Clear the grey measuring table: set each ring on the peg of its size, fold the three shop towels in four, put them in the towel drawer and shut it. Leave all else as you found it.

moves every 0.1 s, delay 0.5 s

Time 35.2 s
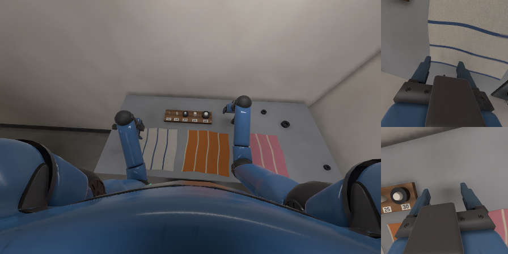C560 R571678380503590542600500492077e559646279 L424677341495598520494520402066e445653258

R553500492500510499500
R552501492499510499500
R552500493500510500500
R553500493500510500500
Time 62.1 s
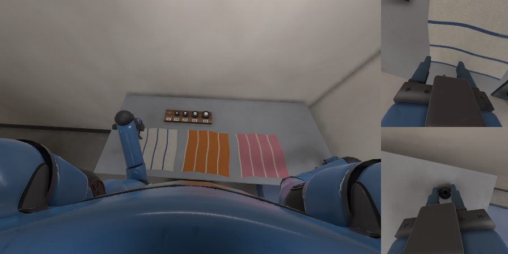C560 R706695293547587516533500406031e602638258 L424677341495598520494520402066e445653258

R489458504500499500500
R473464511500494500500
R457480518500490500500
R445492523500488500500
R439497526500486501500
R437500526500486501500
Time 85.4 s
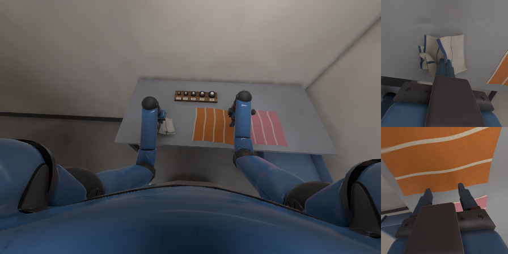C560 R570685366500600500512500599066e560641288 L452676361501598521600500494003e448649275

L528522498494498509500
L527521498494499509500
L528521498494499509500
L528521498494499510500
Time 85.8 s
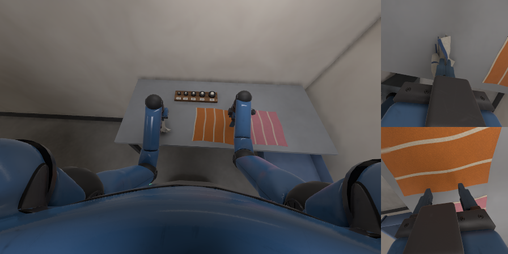C560 R570685366500600500512500599066e560641288 L457670361492597525599509495003e451649275

L528520498494499510500
L528520498494498509500
L526519498494498508500
L516512499497500505500
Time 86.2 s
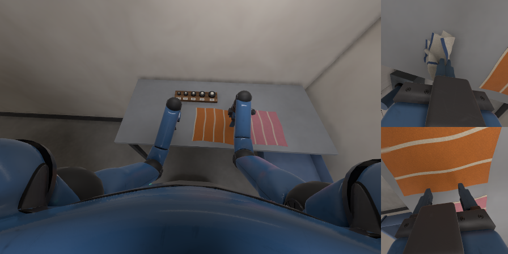C560 R570685366500600500512500599066e560641288 L469680360477596515597524496003e458647279

hold
hold
hold
hold
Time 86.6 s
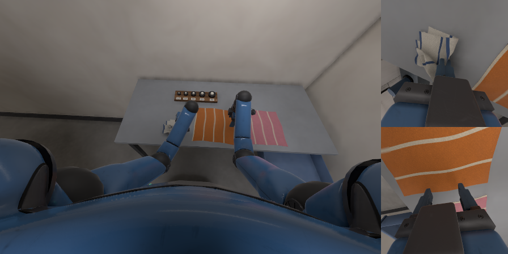C560 R570685366500600500512500599066e560641288 L482690359462592505592538496003e467643286

L501500500
hold
R500503500 L501498500500499500523
R500507500 L500497500
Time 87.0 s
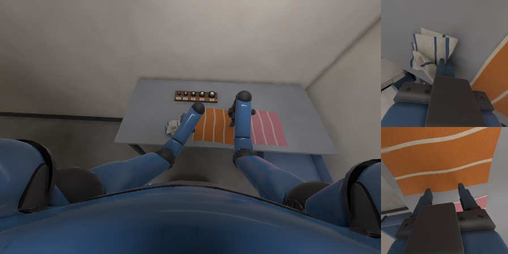C560 R570685366500600500512500599066e560641288 L486693359458591503591542495003e470641288

R500507499 L500496500
L501496500
R500501500 L508489501501502499540
L518477503504504496540
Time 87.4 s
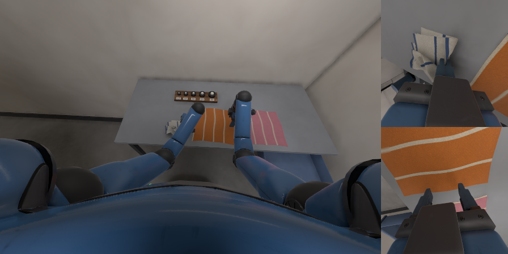C560 R570685366500600500512500599066e560641288 L486693359458591503591542495003e470641288

L522477504502510495500
L518488504496520497500
L514497506491526499500
L514501508490528498500
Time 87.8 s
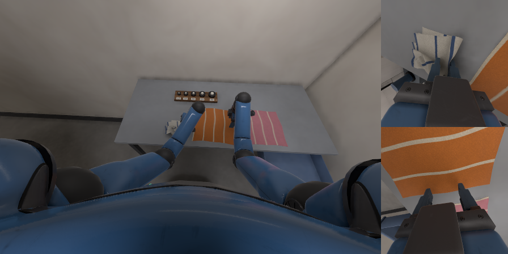C560 R570688366500600500512500599066e560641287 L486691359458591502591542495026e471640289

L515502508491529496500
L514503508492529495500
L515503508493529495500
L516502508494529494500
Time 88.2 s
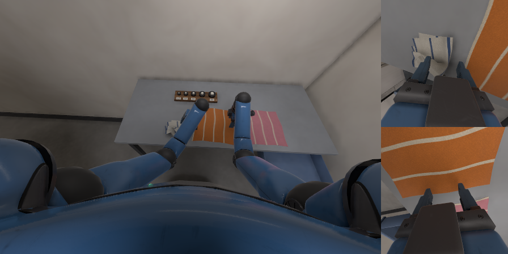C560 R570688366500600500512500599066e560641288 L494684361464593509591537480066e473640289

L516502508494529494500
L515503508493529494500
L515503507493529494500
L515502507493529494500
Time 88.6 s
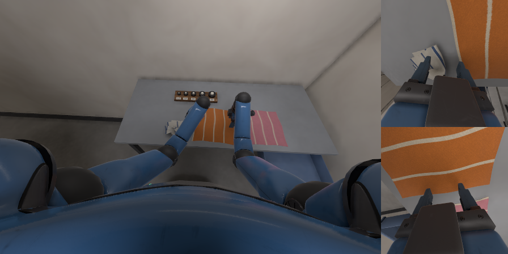C560 R570688366500600500512500599066e560641287 L501685364473596510574527438066e474638291

L515502507493529494500
L515501507494530494500
L512501505496523495500
L506500502498510498500
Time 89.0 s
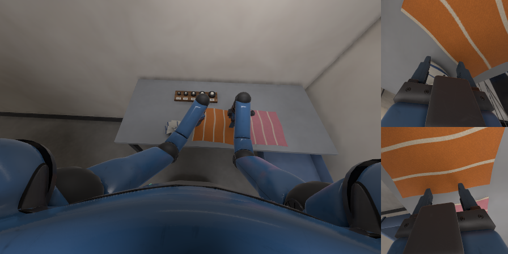C560 R570688366500600500512500599066e560641288 L508686368486599509541514410066e475636295

L501500500
L499500499500500500500
hold
hold
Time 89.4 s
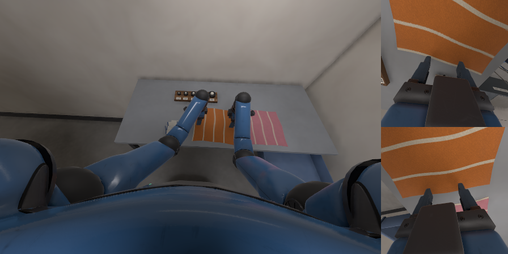C560 R570688366500600500512500599066e560641288 L514687371498600502497502400066e477631301

hold
R499509498 L499510498
R498518496 L499519497
R498519496 L499519497
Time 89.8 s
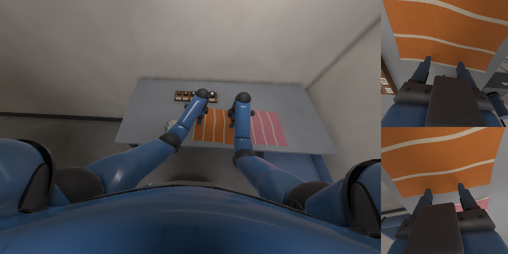C560 R570688366500600500512500599066e560641287 L516687372499600500488500401066e477630302

R499514498 L499514499
R500510499 L499511499
R500507500500500500460 L500508500500500500460
R500505500500500500460 L500505500500500500460
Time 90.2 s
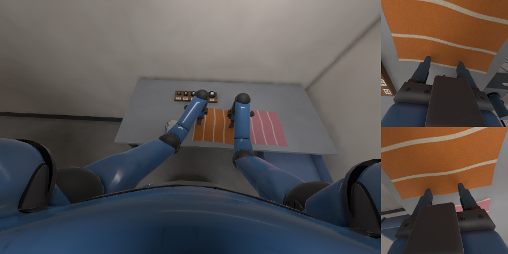C560 R569691365500600500512500599066e560642287 L515690371499600500488500401066e477630302

R500503500500500500490 L500503500500500500490
R500503500500500500490 L500503499500500500490
R500503500500500500490 L500503500500500500490
R500503500500500500490 L499503500499500500490
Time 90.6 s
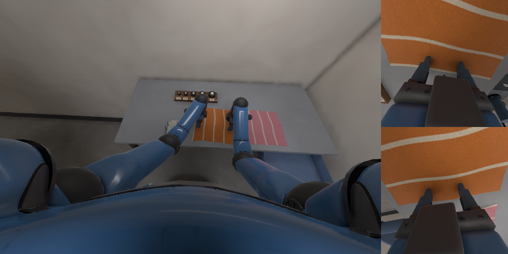C560 R569697365500600500512500599066e560642285 L515697371499600500488500401066e477630301

R500503500500500500490 L499503500499500500490
R500503500500500500490 L500503500500500500490
R500503500500500500490 L500503499500500500490
R500503500500500500490 L500503499499500500490
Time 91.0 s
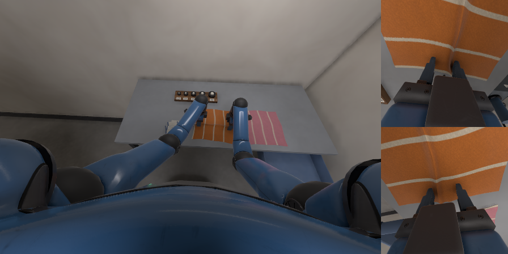C560 R569697365500600500512500599056e560642286 L515697371500600500488500401037e477630302

R500503500500500500490 L500503499499500500490
R500503500500500501490 L499503500500500500490
R501503500500500501490 L499503499500500500495
R501503500500500500491 L499503499499500500495
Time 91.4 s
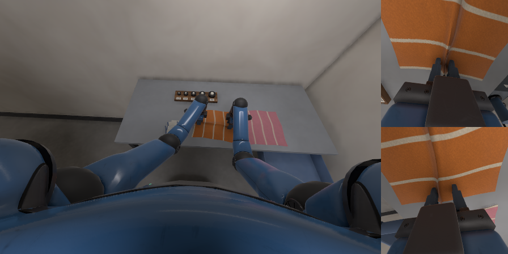C560 R569697365500600500512500599036e560642286 L515697372500600500488500401020e477630302

R500503500499500500492 L500503500499500500495
R500503500499500500495
hold
hold
